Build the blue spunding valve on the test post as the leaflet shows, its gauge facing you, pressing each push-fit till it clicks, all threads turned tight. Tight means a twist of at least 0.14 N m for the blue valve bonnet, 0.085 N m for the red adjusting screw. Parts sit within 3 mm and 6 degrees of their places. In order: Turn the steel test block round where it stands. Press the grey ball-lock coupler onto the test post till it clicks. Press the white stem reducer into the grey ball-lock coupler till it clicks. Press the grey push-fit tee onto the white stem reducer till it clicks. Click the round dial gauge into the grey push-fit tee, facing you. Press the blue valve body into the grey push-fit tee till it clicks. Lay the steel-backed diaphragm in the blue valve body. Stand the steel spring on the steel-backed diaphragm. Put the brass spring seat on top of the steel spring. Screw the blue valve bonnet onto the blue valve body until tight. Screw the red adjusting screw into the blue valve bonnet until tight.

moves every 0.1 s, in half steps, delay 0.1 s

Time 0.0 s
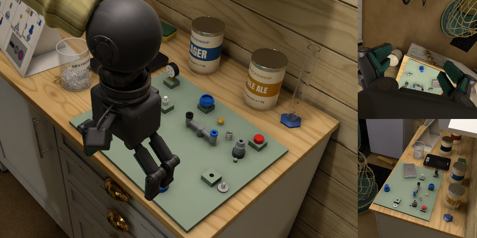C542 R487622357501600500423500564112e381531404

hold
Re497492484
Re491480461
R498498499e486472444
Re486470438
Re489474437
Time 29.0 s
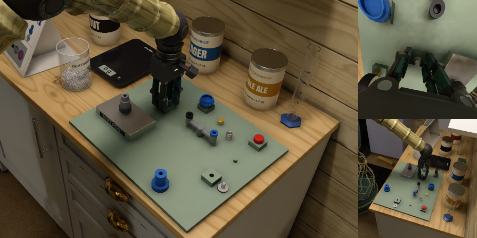C542 R502693482500600501427500431022e451569396

R498498499
hold
hold
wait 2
R500492500
R500482500
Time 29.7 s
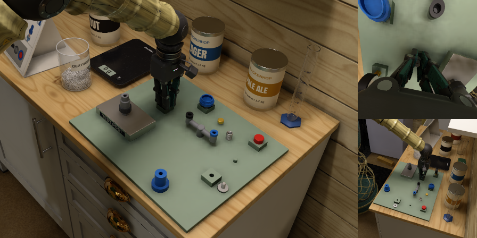C542 R502693482500600501427500431011e450568396

R498472499
R496464499
R482452491e487472476
R464442483e478456467
R442438471e465444460
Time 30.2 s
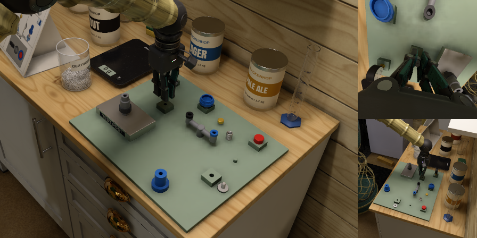C542 R499682480500600501427501431011e447561391

R427442466e458440457
R424446464e456440457
R426450463e456444457
R434468466e464458464
R446486472
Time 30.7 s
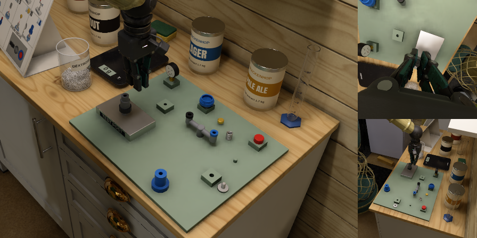C542 R481669471501600501427501431011e437548381

R469504485
R487516493
R496516499
hold
hold
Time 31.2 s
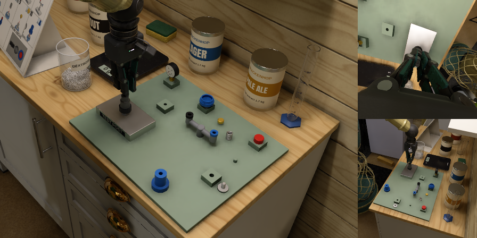C542 R475671468500600501427500431011e434545378

hold
hold
hold
hold
R500510500
R500522500
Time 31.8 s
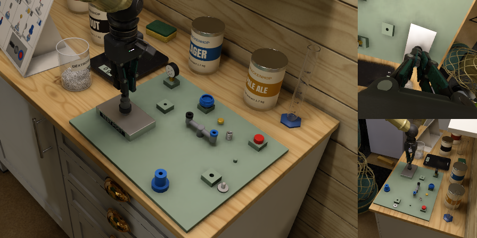C542 R475671468500600501427500431011e434545379

R500528500
R500528500
R498526499
R500530500
R500532500
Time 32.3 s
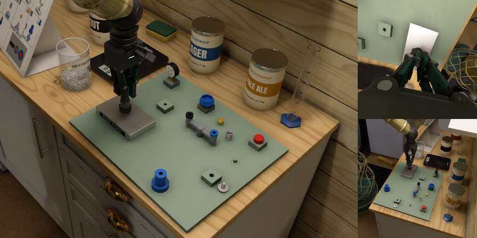C542 R475676468500600501427501431011e435547381

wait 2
R500520500
R500510500
R500502500
R500496500
hold
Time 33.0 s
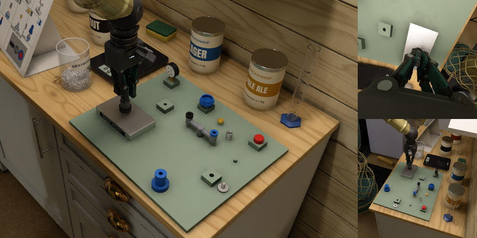C542 R475676468500600501427500431011e435547380

R500494500
hold
hold
R500494500500500500519
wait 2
R498500499
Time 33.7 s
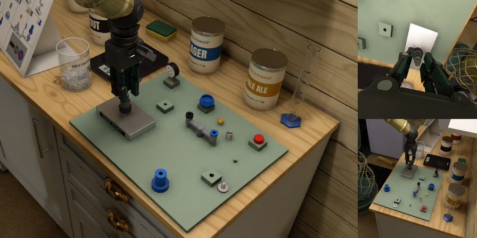C542 R475675468500600501427500431030e435546380

hold
hold
hold
R498492499
R499484502
R499474502
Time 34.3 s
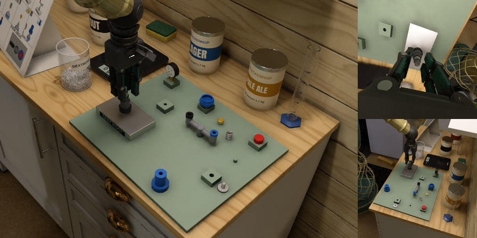C542 R475674468500600501427500431030e435546379

R503468499
R524458494
R548454490500500500507
R578482483
R599518478
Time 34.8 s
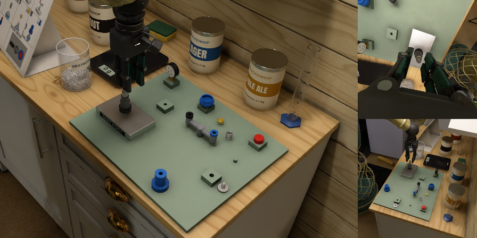C542 R482664467500600501427501431035e437546374

R609540475
R611540476
R609538475
R604536476
R595538479
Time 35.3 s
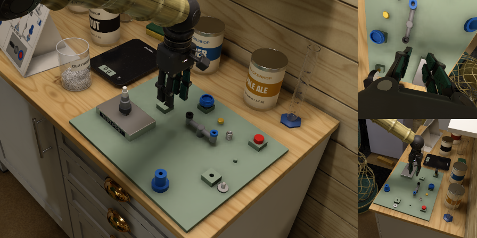C542 R511673460499600500427500431037e452560374

R578540483
R546538489
R518532496
R502516501
hold
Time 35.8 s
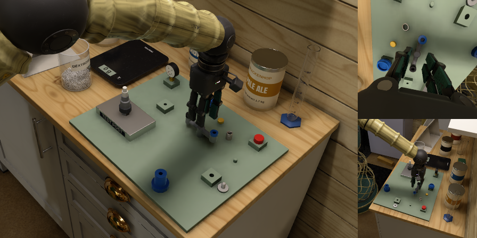C542 R526683456499600500427500431037e459569375

hold
hold
R500500500
hold
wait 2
R497510501
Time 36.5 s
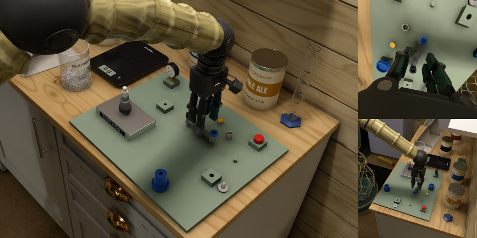C542 R526683456500600501427500431037e459568375

R499524502
R500536500
R500540500
R498534499
R498524499
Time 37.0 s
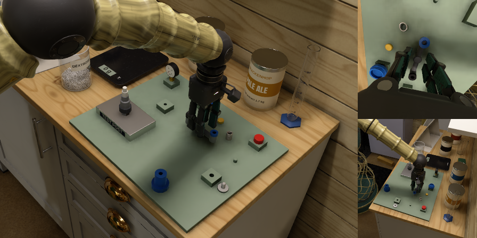C542 R526692456500600500427500431037e461572377

R498510499
hold
hold
R499498502500500500471
hold
hold
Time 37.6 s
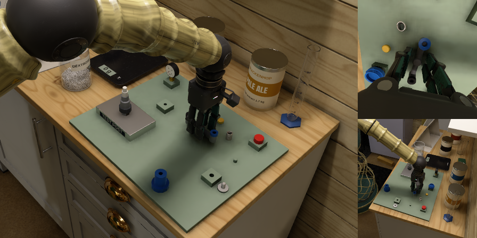C542 R526694456500600500427500431027e461573378

hold
hold
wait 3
R498492499
R498482499
R500472500
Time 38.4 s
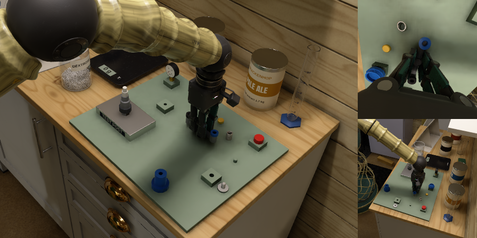C542 R526693456500600501427500431017e461572377

R495462502
R479450505
R456440510
R433438514
R417444519e458448492
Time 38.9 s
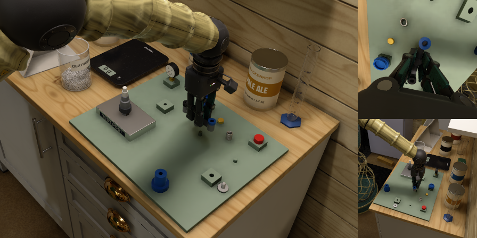C542 R520681458500600501427500431017e454563375

R412448522e456448493
R412450520e453450494
R412448522e451452495
R409448523e450456497
R407454522e451458500
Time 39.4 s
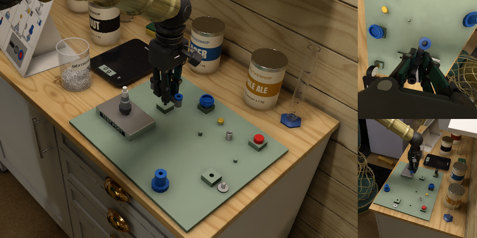C542 R497667463500600501427501431017e441549373

R410464519e453462500
R421478519e462470506
R435494517e473482510
R460512511e488494511
R484520503e499502508
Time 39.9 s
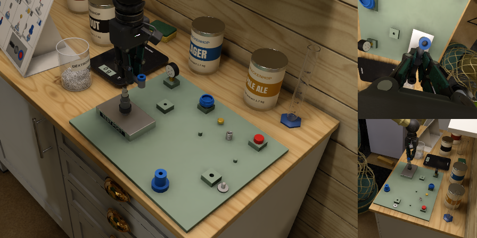C542 R476661468500600501427500431017e431542375

R498514499e505504504
R500506500e504502501
hold
hold
hold
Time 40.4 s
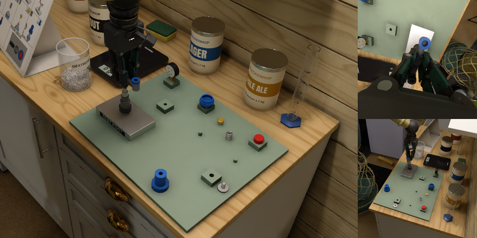C542 R475663469500600501427500431017e432542376

hold
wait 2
R501506498
R501514498500502500500
R501520498
R498520499
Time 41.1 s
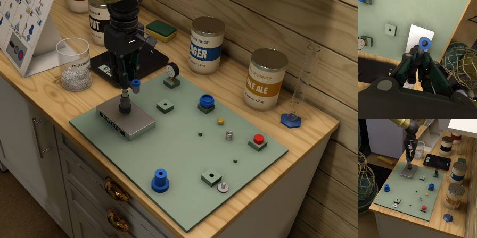C542 R475666468499600501427500432017e433543376

R498522499
R500522500
R500522500
R500530500
hold
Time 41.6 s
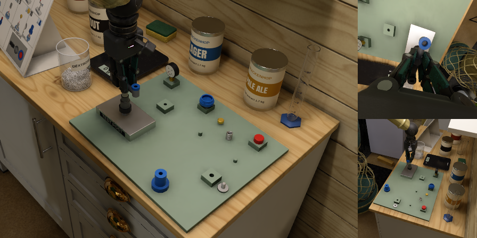C542 R475668468500600501427501432017e433544378

hold
R501530498
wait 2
R501518498
R500510500
R500502500
R500496500
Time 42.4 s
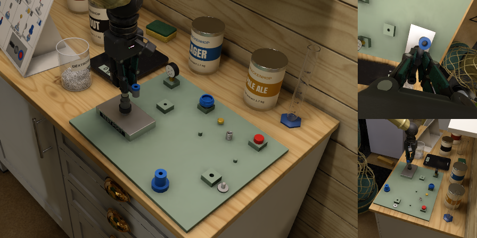C542 R475668468500600501427500432017e433544377

R500494500
hold
hold
R498494499500500500519
hold
hold
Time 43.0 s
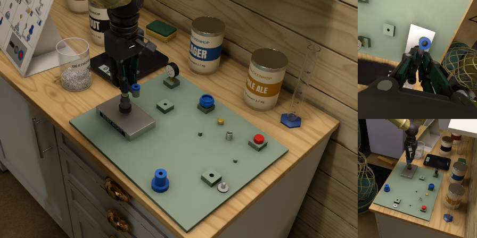C542 R475668468500600501427500432033e433544377

R500500500
hold
hold
hold
R498492499
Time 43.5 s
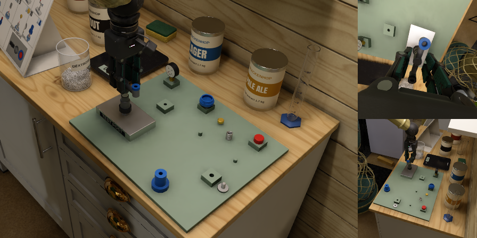C542 R475668468499600501427500432036e433544377

R498482499
R500472500
R501464503
R513460522
R531464545
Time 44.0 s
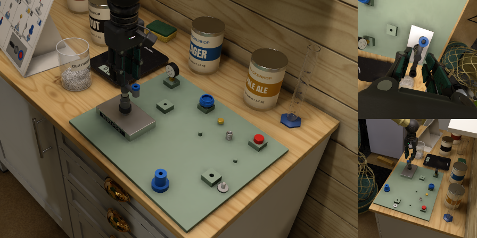C542 R477660470500600501427500432036e432542376

R548492568
R560522583
R564538589
R564540589501498498500
R562538588
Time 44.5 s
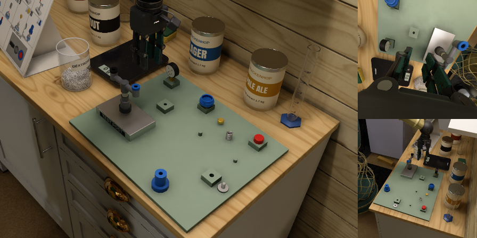C542 R492664491499600500427499432036e440556395

R562538588
R557540580
R547538565
R530534542
R512528519
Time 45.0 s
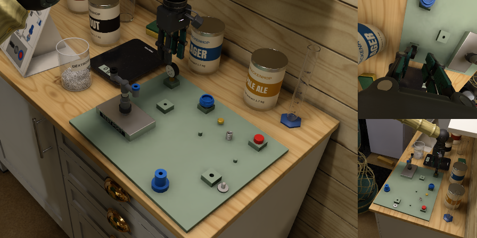C542 R506673509499600500427499431036e446576413

R502518505
hold
hold
hold
hold
R501512503
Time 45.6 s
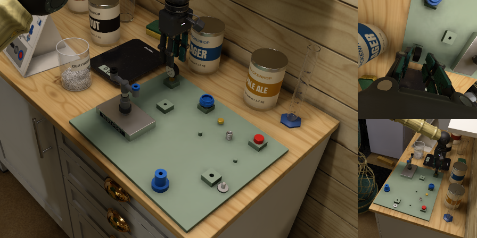C542 R506676510500600501427500431036e446577414

R503528503
R501544503
R499548502
R498538499
R498528499
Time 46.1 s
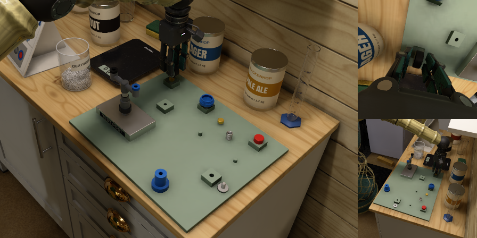C542 R506686510500600500427500431036e448581416

R500514500
hold
hold
R498498499500500500472
hold
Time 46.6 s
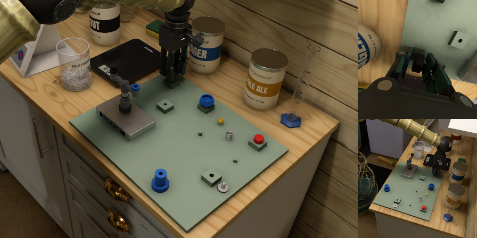C542 R506688510500600501427500431035e448582416

hold
hold
hold
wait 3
R500492500
R500482500
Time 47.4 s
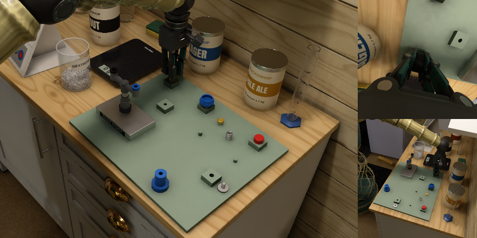C542 R507687510500600500427500431017e448582416

R498470499
R494462498
R483450488
R467438473
R450432457
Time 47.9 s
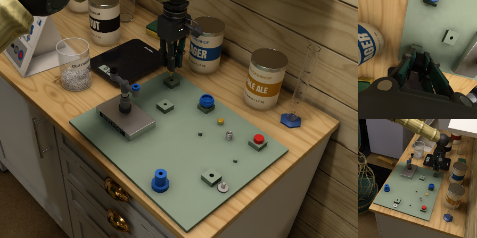C542 R503676507500600501427501431017e445573411

R439434444e474422436
R433438442
R433440442
R432440442
R430440441
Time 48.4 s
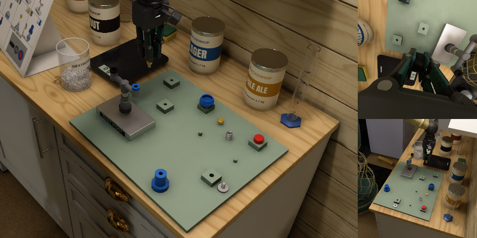C542 R486660492501600501427501431017e436553394

R430440441
R433444442
R440458449
R448478456
R469502474
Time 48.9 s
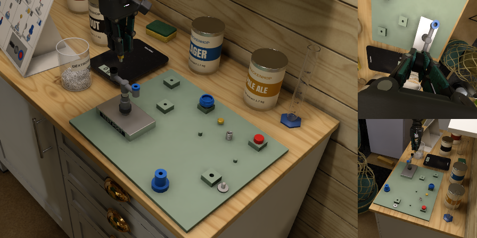C542 R469647478500600501427501431017e425539378

R487518489
R496516499
hold
hold
R500498500
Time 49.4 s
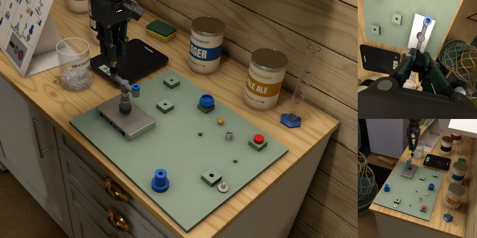C542 R467650476500600501427500431017e425538377

hold
hold
hold
hold
R499508502
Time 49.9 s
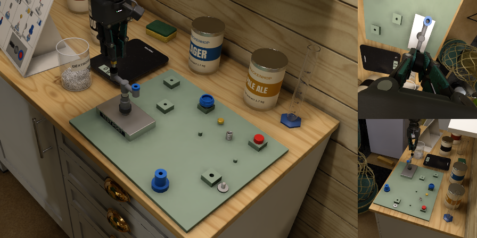C542 R468650476500600501427500431017e425539377

R502516501500502500500
R500522500
R500522500
R500526500
R500530500
